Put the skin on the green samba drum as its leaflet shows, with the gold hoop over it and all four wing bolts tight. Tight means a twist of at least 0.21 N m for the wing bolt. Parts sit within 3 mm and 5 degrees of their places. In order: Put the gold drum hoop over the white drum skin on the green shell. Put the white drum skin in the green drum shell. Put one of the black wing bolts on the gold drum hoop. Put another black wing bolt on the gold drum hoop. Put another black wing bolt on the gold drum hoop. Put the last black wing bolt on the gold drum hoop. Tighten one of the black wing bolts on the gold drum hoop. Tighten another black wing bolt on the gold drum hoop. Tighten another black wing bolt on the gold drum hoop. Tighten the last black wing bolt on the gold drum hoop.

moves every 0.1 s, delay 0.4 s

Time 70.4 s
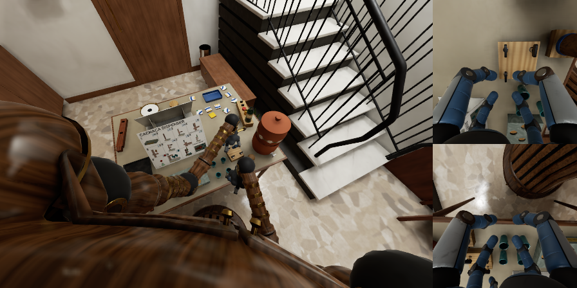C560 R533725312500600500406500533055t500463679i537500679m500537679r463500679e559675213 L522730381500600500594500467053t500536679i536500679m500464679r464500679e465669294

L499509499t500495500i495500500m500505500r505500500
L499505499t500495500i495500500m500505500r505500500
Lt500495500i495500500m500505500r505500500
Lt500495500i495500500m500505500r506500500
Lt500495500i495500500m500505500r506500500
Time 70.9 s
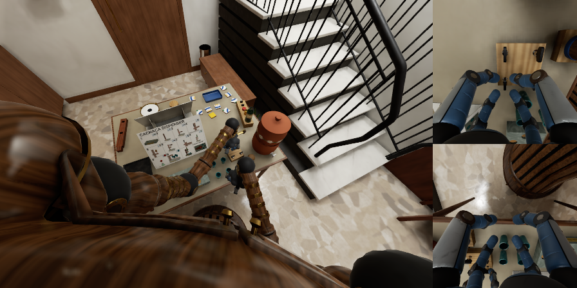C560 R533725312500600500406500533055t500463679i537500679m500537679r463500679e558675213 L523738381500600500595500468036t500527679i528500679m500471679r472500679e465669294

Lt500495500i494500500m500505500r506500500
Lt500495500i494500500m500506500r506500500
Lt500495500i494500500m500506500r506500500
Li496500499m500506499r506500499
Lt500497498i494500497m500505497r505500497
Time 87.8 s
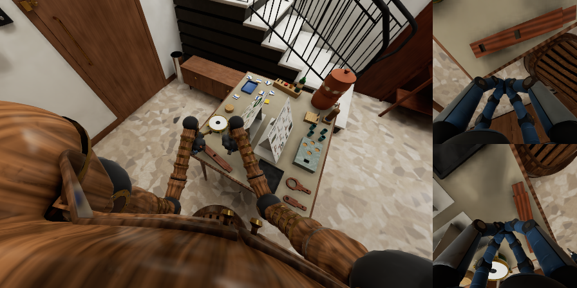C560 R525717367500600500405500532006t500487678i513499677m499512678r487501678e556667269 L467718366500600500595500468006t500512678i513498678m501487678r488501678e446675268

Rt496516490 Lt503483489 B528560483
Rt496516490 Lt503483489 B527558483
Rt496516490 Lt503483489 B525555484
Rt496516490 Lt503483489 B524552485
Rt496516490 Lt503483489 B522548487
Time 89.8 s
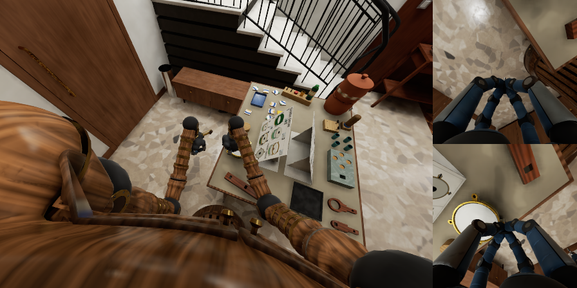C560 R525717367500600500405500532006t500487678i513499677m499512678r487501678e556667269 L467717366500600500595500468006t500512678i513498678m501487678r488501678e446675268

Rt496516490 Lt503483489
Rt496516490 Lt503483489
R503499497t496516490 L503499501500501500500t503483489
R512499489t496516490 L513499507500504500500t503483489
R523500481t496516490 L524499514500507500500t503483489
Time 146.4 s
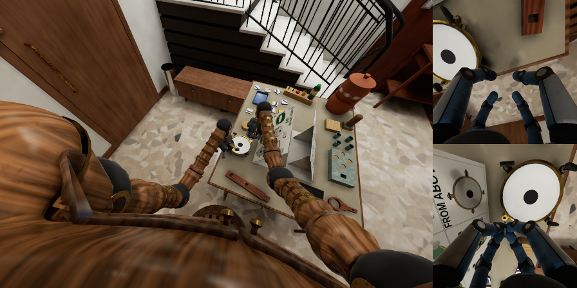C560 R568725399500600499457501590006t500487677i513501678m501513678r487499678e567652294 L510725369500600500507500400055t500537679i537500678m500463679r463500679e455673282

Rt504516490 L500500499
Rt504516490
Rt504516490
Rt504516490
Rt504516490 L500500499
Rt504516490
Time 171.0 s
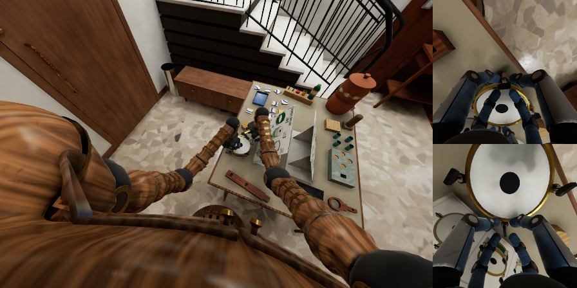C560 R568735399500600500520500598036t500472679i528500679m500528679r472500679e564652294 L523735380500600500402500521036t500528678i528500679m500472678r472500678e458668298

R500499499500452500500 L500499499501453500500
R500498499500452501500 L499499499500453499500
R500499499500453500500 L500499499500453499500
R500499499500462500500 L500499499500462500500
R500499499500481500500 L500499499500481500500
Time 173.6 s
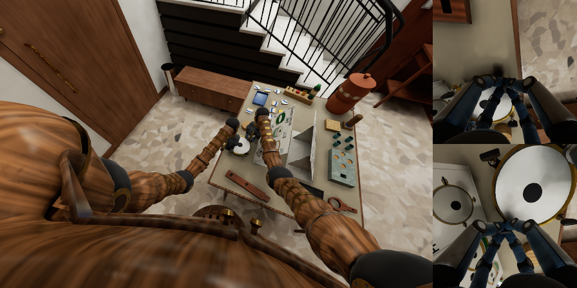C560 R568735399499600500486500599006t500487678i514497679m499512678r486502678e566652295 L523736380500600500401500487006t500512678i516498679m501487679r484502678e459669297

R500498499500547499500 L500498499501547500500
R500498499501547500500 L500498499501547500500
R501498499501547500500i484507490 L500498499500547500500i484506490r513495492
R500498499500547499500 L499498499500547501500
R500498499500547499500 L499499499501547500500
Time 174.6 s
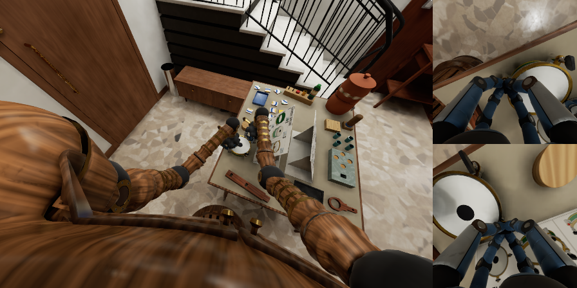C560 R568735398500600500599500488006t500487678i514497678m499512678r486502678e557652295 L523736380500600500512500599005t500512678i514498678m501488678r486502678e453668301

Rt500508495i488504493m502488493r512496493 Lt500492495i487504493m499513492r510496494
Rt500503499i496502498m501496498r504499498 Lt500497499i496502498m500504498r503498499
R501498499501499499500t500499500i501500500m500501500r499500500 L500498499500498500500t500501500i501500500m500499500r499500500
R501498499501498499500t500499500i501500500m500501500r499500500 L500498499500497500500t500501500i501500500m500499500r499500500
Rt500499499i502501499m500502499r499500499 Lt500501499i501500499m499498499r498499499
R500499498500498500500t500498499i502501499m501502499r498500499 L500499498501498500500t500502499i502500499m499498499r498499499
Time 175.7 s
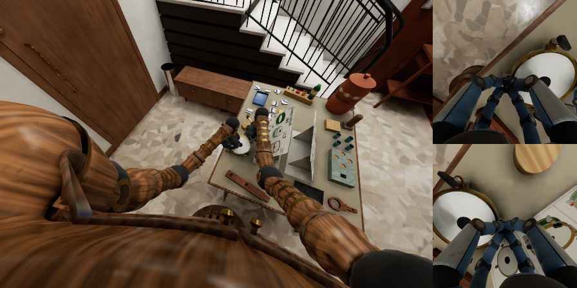C560 R568735399500600500594500467011t500484678i516497678m498514678r483502678e556652295 L523736380500600500533500594011t500516678i517498678m501485678r484503677e453667302

R501499499500452500500 L500499499500452500500
R500499499500452500500 L500500499500452500500
R500499499499453500500 L500500499500453500500
R500499499499453500500 L500499499500453500500
R500499499500452500500 L500499499500452500500
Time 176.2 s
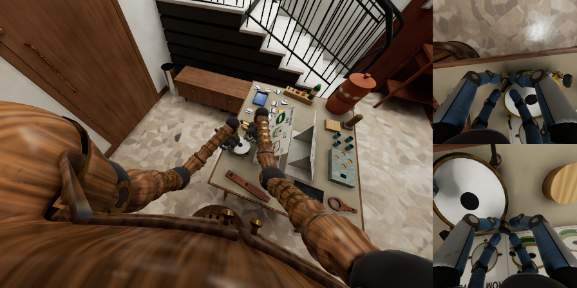C560 R568735399501600501593499536036t500472679i528500679m500527679r473500679e560652294 L523735380500600500464500593036t500528679i527500679m500473679r472500679e455668300

R500500498500453500500 L500499499500452500500
R499499499500453500500 L500499499500453500500
R500498499500453500500 L499499499500453500500
R500499499500453500500 L499499499500452500500
R500499499499452500500 L500499499500452500500
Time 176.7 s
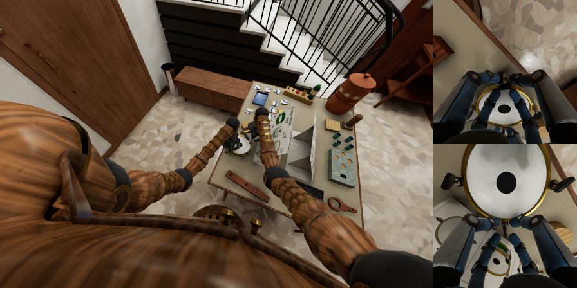C560 R568735399501600500527499596037t500472679i528500679m500528679r472500679e564652294 L523736380500600500404500528036t500528679i528500679m500472679r472500679e458668298

R500499499499452500500 L500499499501453500500
R500499499500453500500 L500500499501453500500
R501499499500453500500 L500499499500453499500
R500498499500464500500 L500499499500463499500
R500498499500483500500 L499499499500483500500
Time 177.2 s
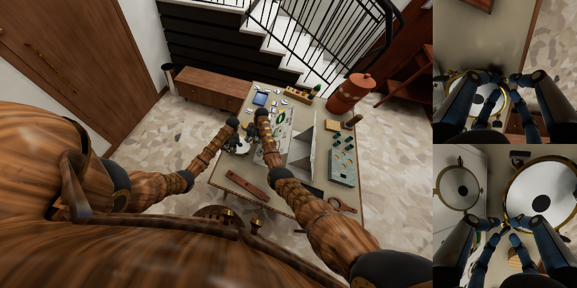C560 R568735399501600500440500580037t500472679i528500679m500528679r472500679e568652294 L523735380500600500420500440036t500528679i528500679m500472679r472500679e460669297

hold
L500499499500500500500
hold
hold
R500499499500501501500t500506500i495500500m500496500r505500500 Lt500495500i494500500m500505500r504500500
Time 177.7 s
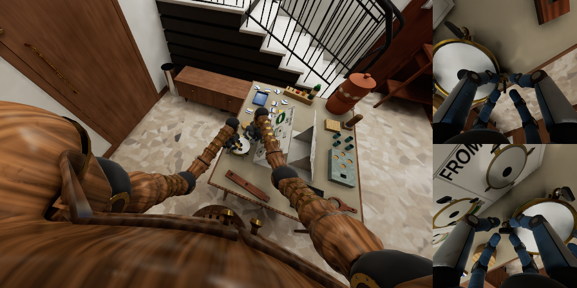C560 R568735399501600500403501523037t500472679i528500679m500528679r472500679e572651294 L523735380500600500477500403036t500528679i528500679m500472679r472500679e462669295

R500500499500502501500 L499499499500501500500
R500500499500503501500t500506500i494500500m500495500r505500500 Lt500495500i494500499m500505500r505500500
R499499499500503500500t500506500i494500500m500495500r506500500 L500499499500501500500t500495500i494500499m500505500r505500500
R499498499500502500500t500506500i494500500m500495500r505500500 Lt500495500i494500500m500505500r505500500
R500499499500505500500t500506500i494500500m500495500r506500500 L500499499500504500500t500495500m500505500r505500500
R500500499500522500500t500506500i494500500m500495500r506500500 L500500499500520500500t500495500i495500500m500506500r505500500
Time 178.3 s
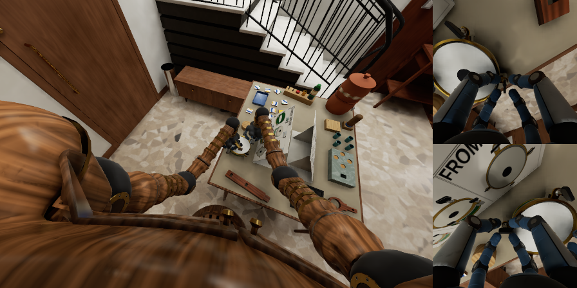C560 R568735399500600500403500524030t500476679i525500679m500525679r476500679e572651295 L523735380500600500477500403029t500524679i524500679m500475679r475500679e462669295

R499500499500540500500t500506500i494500500m500495500r503500500 L500500500500537500500t500495500i499501500m500506500r505500500
R499500498500548500500t500501499i499501499m500495500r501499499 L499500499500544500500t500495500i499501499m500506500r501500500
R500499499500550500500m500494500 L499500499500544500500t500499499m500506499
R499499499500550500500m500494500 L500500499500544500500t500497499i495501498m500504498r505499498
R499499499500550500500t500507498i490502496m500495497r508499497 L500500500500545500500t500493496i488502494m500510494r513498494
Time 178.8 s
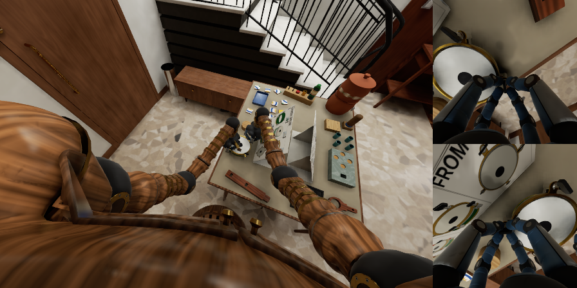C560 R568735399499600500409499541014t500485680i518499680m500518679r482501680e571651295 L523735380500600500463500407014t500516679i518499680m500482679r481500679e461669296

R500499499500549500500t500511495i483502492m501490493r515499493 L500499499500545500500t500488493i482502490m500515490r519498490
R500499499499549500500t500515492i478502488m501485489r521499488 L500499499501544500500t500487492i481502489m499517489r519498489
R500499499499550500500i481502489m502483488r519497488 L500499499501544500500i482503490r516497490
R500498499500550499500t500512493i484503491r518495490 L500498499500545500500i483504490
R500498499500549499500i484504491r517495490 L500498499500545500500i484505491r515496491
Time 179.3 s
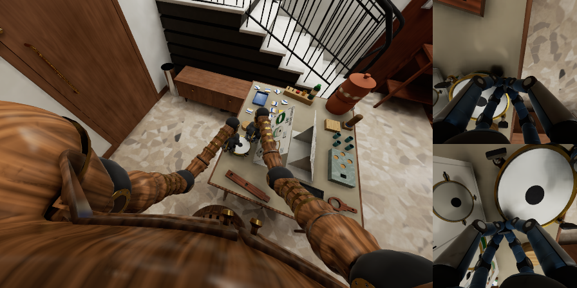C560 R568736399499600500480500598007t500486679i517498680m499513680r482501680e566652294 L523736380500600500406500466007t500513679i516498679m501487679r483502679e460669297

R500498499500549500500 L499498499500544500500e494497509
R500498499500550500500 L499498499500544500500
R500498499500550499500i485505491r517494490 L499498499501545500500
R500498499500549499500 L500499498500545500500
R501498499500549499500 L500498498500544500500i484506491m499517489r515494491
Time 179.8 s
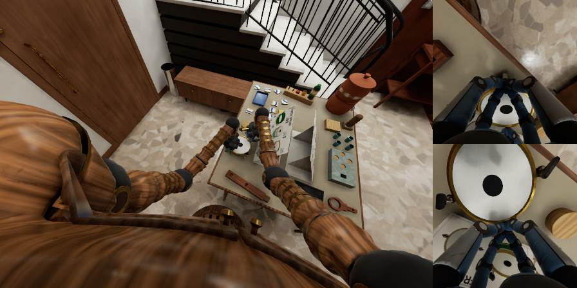C560 R568736399499600500568501573005t500489678i512497678m499513678r486503678e562652295 L523736380500600500413500550005t500512678i514497678m501488678r486503678e458668298

R501498499501543500500i485506491r517493490 L499498499500544500500
R500498499501524500500 L499498499501546500500
R500498499500507499500 L499498499501541500500
L499498499500523500500
R501498499 Li484507491r514493492
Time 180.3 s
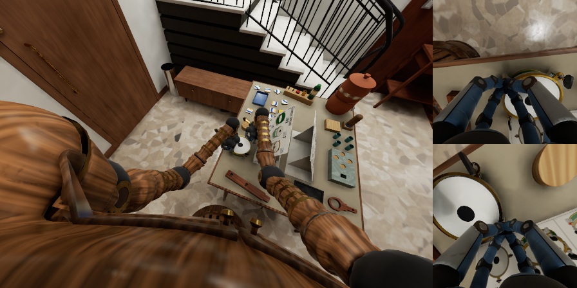C560 R568736398499600499599500486005t500489678i512497678m499513678r486503678e557651295 L524736380500600500481500598005t500512678i514497678m500488678r486503678e455668301

Ri485506491r517492490
hold
Rt500508496i490504495m502489494r511496494 Lt500492496i490504495m499511494r510496495
Rt500502499i498501499m500497499r503499499 L500498498500499501500t500498499i497501499m500503499r502499499
R501498499501498500500t500499500i501500500m500501500r499500500 L500498498500498501500t500501500i501500500m500499500r499500500
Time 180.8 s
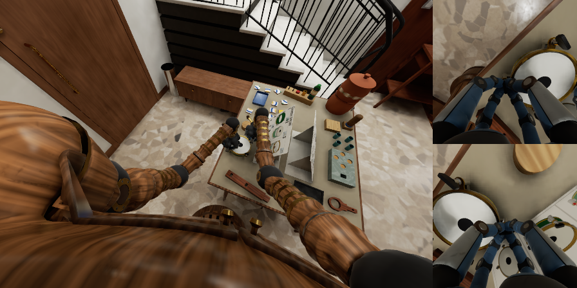C560 R568736398500600500594500465005t500489678i512498678m499513678r485503678e556651295 L523736380500600500536500593005t500512678i514498678m501488678r486502678e453667302

Rt500499500i501500500m500501500 L499499499500497500500t500501499i501500499m500499499
R500499499500498500500t500499499i502500499m501502499r499500499 L499499499t500501499i502500499m500498499r498499499
Rt500498499i502500499m501502499r498500499 L499499499500498500500t500502499i502501499m500498499r498499499
R500499499500492500500t500492499i506501499m501507499r493499499 L500499499500492500500t500507500i507501500m499492500r493498500
R500498498500473500500t500484500i512502500m502514500r487498500 L500499499500474500500t500514500i512502501m499487501r486497501
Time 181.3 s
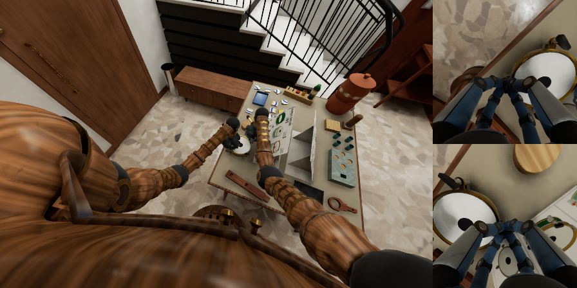C560 R568736399500600500594500466008t500487679i513497679m498514679r484503679e556652295 L523736380500600500535500594008t500514679i515497679m501487679r485503679e453667303

R500499498500457500500t500488500i511502501m501512501r490498500 L500499499500457500500i509501501r489498501
R500500499500452500500t500494500m501507501r495498501 L501499498500452500500t500506500i506501501r494499501
R501499499500452500500i504501501m500501501 L500499499501452500500
R500499499500453500500t500501500 L500499499501452500500t500499500i501501500
R500499498500453500500 L500499498500453500500
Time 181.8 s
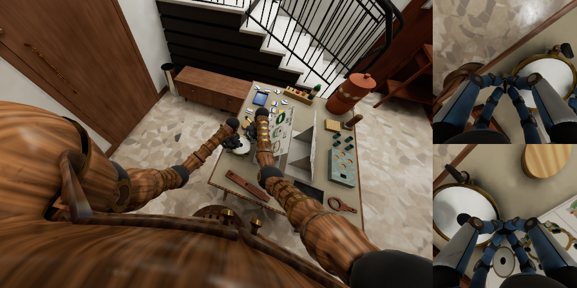C560 R568736399500600500599500486024t500478678i520498678m499521677r477502678e557652295 L523736380500600500515500599024t500523678i522499678m500479678r478501678e454667302

R499499498500453500500 L500499499500453500500
R500499499500453500500 L500500500500452500500
R500499499500452500500 L500500499500452500500
R501499499500453501500 L500499499500453500500
R500499499500453500500 L500499499500453500500
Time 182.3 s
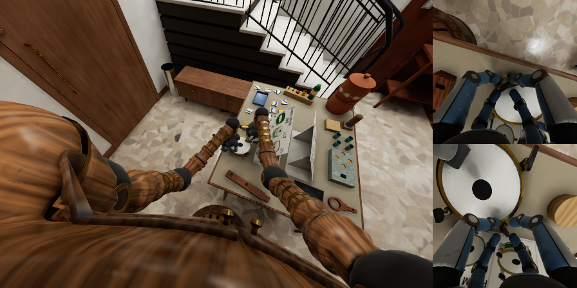C560 R568736399500600500571500570036t500472678i528500679m500528679r472500679e562652295 L523736380500600500430500572036t500528678i528500679m500472679r472501679e456668299

R500499499500453500500 L500499499500453500500
R500499499500453500500 L500499499500453500500
R500499499500452500500 L500499499501452500500
R500499499500452500500 L499499499501452500500
R500498499500453500500 L499499499500453499500
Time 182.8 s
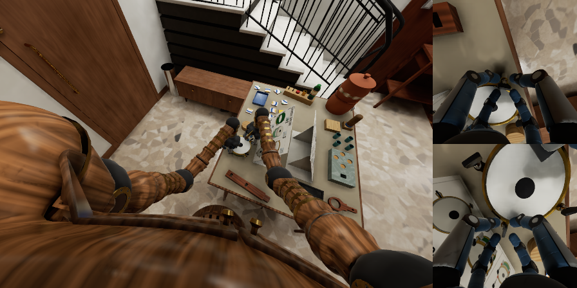C560 R568736399500600500488500599036t500473678i528500679m500527679r472500679e566652294 L523736380500600500401500488036t500528678i528500679m500472679r472500679e459668298

R500498499500454500500 L500499499500453499500
R500499499500467500500 L500500499500467500500
L500500499500487500500
R499499499500498500500 L500499499
hold
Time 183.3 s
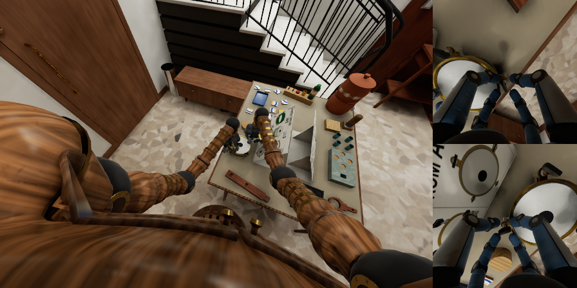C560 R568736399500600500414500550036t500473678i528500679m500527679r472500679e570652294 L523736380500600500450500414036t500528678i528500679m500472679r472500679e461669296

L499499499
hold
Rt500503501i496500500m500496500r504500500 Lt500497500i496500500m500504500r504500500
R501498499t500504501i495500500m500495500r505500500 Lt500496500i495500500m500505500r505500500
Rt500505500i495500500m500495500r505500500 Lt500496500i495500500m500505500r505499500
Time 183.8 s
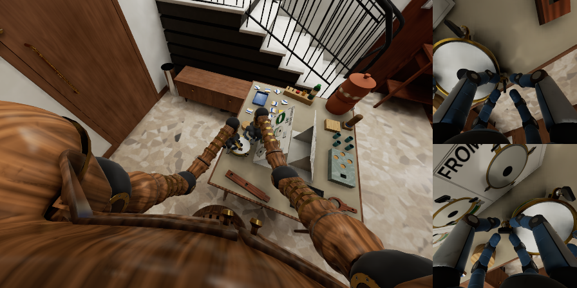C560 R568736399500600500403500523036t500473678i528500679m500527679r472500679e572651295 L523736380500600500477500403036t500528678i528500679m500472679r472500679e462669295

R500498498500501501500t500506500i494500500m500495500r506500500 Lt500496501i495500500m500506500r506499500
Rt500506500i494500500m500495500r506500500 L500498499t500496501i495500500m500506500r506500500
R500499499500502500500t500505500i494500500m500495500r506500500 Lt500495500i495500500m500506500r506500500
R500499499500508500500t500506500i494500500m500494500r506500500 L499499499500506500500t500494500i495500500m500506500r506500500
R500499499500526500500t500506500i494500500m500494500r506500500 L499500499500524500500t500494500i494500500m500506500r506500500
R500499499500543500500t500506499i499500499m500494499r502500499 L500500499500539500500t500494499i499500499m500502499r506500499
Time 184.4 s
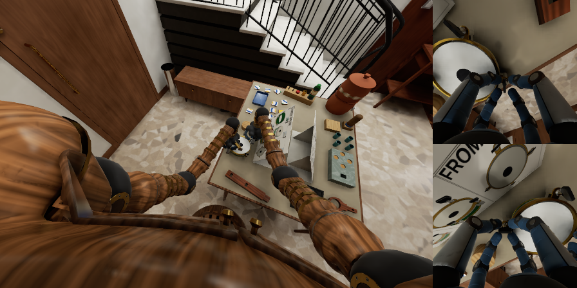C560 R568735399500600500403500524025t500478679i522500679m500522679r477500679e572651295 L523736380500600500477500403026t500523679i523500679m500478679r477500679e462669295

R499500499500549500500t500501499m500494499 L500500498500544500500t500494500r501500499
R499500499500550500500t500504498i493501497m500496498r507498497 L499500499500544500500t500499499i496501498m500504498r504499498
R499499499500550500500t500508496i485502494m501491495r513498494 L500499499500545500500t500496497i488502495m500511495r511499494
R500499498500550500500t500513493i479503490m501486491r520498490 L500499499500545501500t500492494i482502491m500517491r517499490
R500499499500550500500t500514492i479503488m501483489r521498488 L500499499500545501500t500489493i479502489m500520489r520498488
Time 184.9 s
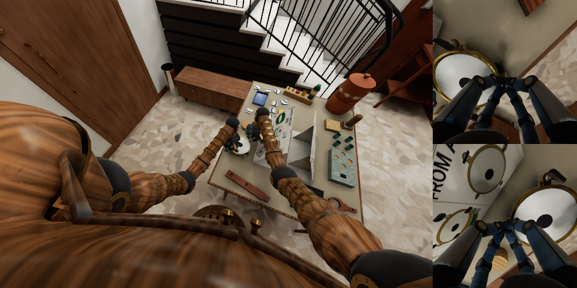C560 R568735399499600500419499558009t500486680i517499681m500515680r483501680e570652294 L523735380500600500447500415011t500515679i518499680m500484680r484501680e461669296

R500499499500550500500i481503489r520496489 L499498499500544500500i482503490
R500498499500550500500i482504489r518496489 L499498499500544500500m499518490r518496490
R500498499500550500500r518495489 L499498499500545500500i484504490
R501498499500550499500 L499498499500545500500i484505490
R501498500500550499500 L499498499500545500500e494498509
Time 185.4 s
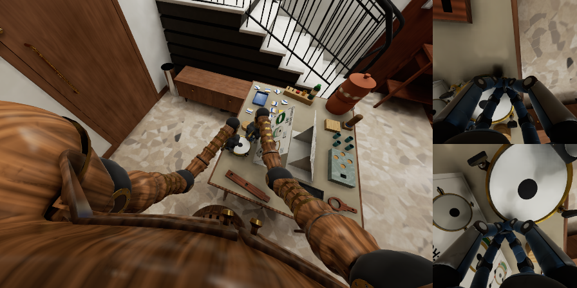C560 R568736398499600500501500600005t500488679i514497679m499512678r486503679e566652294 L523736380499600500401499486006t500512678i514497678m501487679r487502678e459668297

R501498500500550500500i482506489r518495489 L499498499500544500500
R501498500500550500500 L499498499500544500500
R501498499500550500500 L499499499500545500500t500489494i484506491r518494490
R501498499500550499500i483507490r518494489 L499499499501545500500
R501498499500540499500 L499498499501545500500
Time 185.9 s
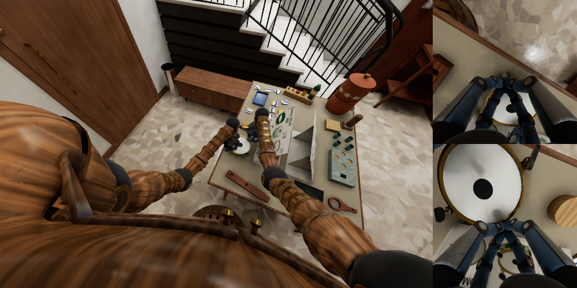C560 R568736398500600500583500556005t500488679i513497679m500512678r486502679e561652294 L523736380500600500425500566005t500512678i514498678m501487679r487502679e457668299

R501498500501520500500 L499498498500546501500
L499498499500537501500m498517489r517493489
L499498499500519500500
Ri484508490r519493489
hold
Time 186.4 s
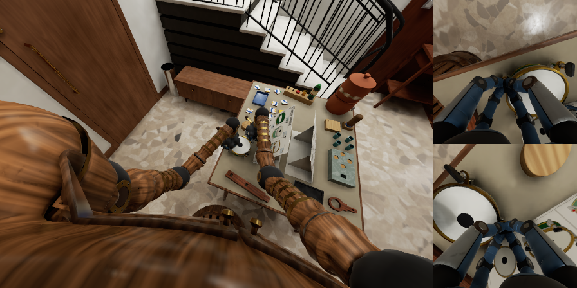C560 R568736398500600500595500470005t500488679i513497679m499512678r486502679e557652295 L523736380500600500501500600005t500513678i514498679m501488679r487503679e454668301

Li484506490m497517490r517492490
R500499499500500500500 L500499499500500500500
hold
Rr519492489
Li484507491r517491490
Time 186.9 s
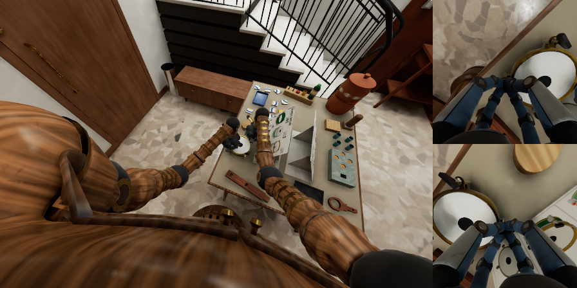C560 R568736398499600500594501465005t500488679i513498679m499512678r486502679e556652295 L523736380500600500536500593005t500513678i514498679m501488678r487503679e453667302

Rt500509495i489504494m501489494r512496493 Lt500492496i489504494m498511494r511496494
R501498499500499499500t500502499i497501499m500497499r503499499 L499498499500498500500t500498499i497501499m499503499r503499499
R502498499500498498500t500499500i501500500m500501500r499500500 Lt500501500i501500500m500499500r499500500
R501499499500498499500t500499500i501500500m500501500r499500500 L499499499500498500500t500501500i501500500m500499500r499500500
R501499499t500499499i502501499m501502499r499500499 L499499499500498500500t500502499i502500499m500498499r498499499
R501499499500499500500t500498499i503501499m501503499r498500499 L499499499500498500500t500502499i502500499m499498499r498499499
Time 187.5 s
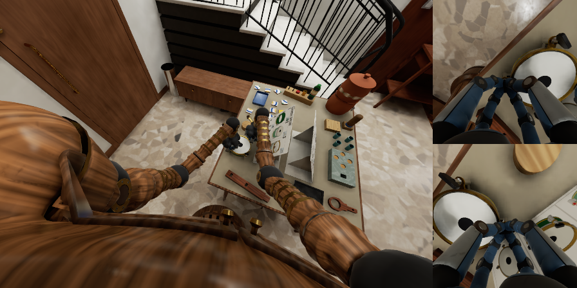C560 R568736399499600500594501465005t500488679i513498679m499512678r486502679e556652295 L523736380500600500536500593006t500513678i514498679m501488679r487502679e453667303

R500499499500492500500t500493499i507502499m501507499r494499499 L500499499501492500500t500507499i507501499m499491499r492498499
R500499499500473500500t500487499i514503500m501513501r489499500 L500499499501473500500t500513500i512501501m499487501r485497500
R500498498500457500500i511502501r490498500 L500499499500457500500t500512500i509501501m499489501r488498500
R500499498500452500500t500494500m501507501 L500499499500452500500t500506501i506501501r494499501
R500499499500452500500 L500499499500452500500t500500501
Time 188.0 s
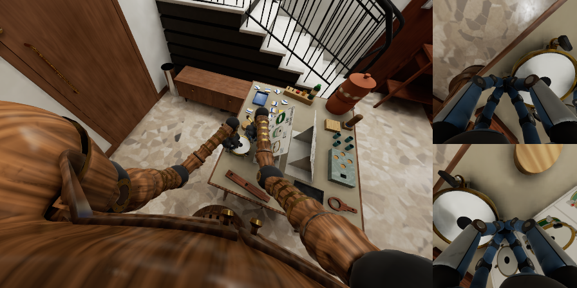C560 R569735399500600500595499468012t500484679i516497679m498515678r483502679e556651295 L523736380500600500532500595012t500517678i517498678m501485678r484503679e453667302

R500500499499453501500 L500499499500453500500
R500499499499453501500 L501499499500453500500t500499500
R500499499500452500500 L500500499500452500500
R501499498500453500500 L500499499500452500500
R500499498500453501500 L500499499500453500500
